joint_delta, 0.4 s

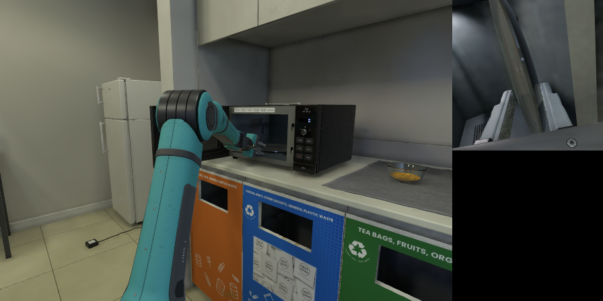R joints -5 23 85 -85 31 5, 1055 -19 973, 85 -43 -31, -28 14 -95, 34. Base. Camera -183 -248 1187, 93 32 -17, 32 -95 -1

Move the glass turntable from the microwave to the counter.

R507519476496497499500 B500500500
